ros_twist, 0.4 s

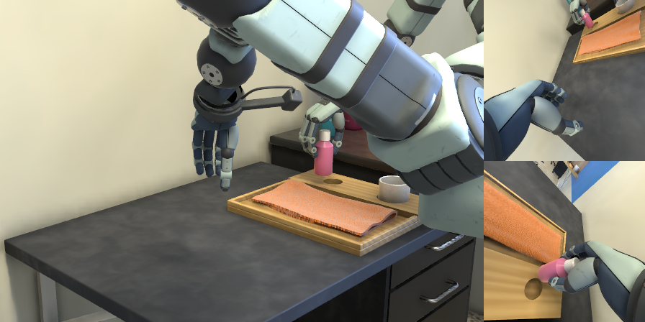R 441 -312 94, 1 0 -100, 60 80 0, 30, tips 12 17 105, 18 60 105, 3 59 105, -11 54 102. L 396 129 171, 1 0 -100, -70 71 0, 51, tips 13 -8 105, 18 -71 105, 3 -71 105, -10 -71 102. Base. Camera -106 898 467, 50 -82 -29, -85 -52 0

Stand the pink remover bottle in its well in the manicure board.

right_twist: {linear: {x: -0.022, y: -0.055, z: -0.020}, angular: {x: 0.00, y: 0.00, z: 0.00}}
right_gripper: {position: 0.014}
right_thumb: {thumb_x: 0.000, thumb_y: 0.000, thumb_z: 0.000}
right_index: {index_x: 0.000, index_y: 0.000, index_z: 0.000}
right_middle: {middle_x: 0.000, middle_y: 0.000, middle_z: 0.000}
right_ring: {ring_x: 0.000, ring_y: 0.000, ring_z: 0.000}
left_twist: {linear: {x: 0.000, y: -0.001, z: 0.000}, angular: {x: 0.00, y: 0.00, z: 0.00}}
left_gripper: {position: 0.051}
left_thumb: {thumb_x: 0.000, thumb_y: 0.000, thumb_z: 0.000}
left_index: {index_x: 0.000, index_y: 0.000, index_z: 0.000}
left_middle: {middle_x: 0.000, middle_y: 0.000, middle_z: 0.000}
left_ring: {ring_x: 0.000, ring_y: 0.000, ring_z: 0.000}
cmd_vel: {linear: {x: 0.000, y: 0.000}, angular: {z: 0.000}}
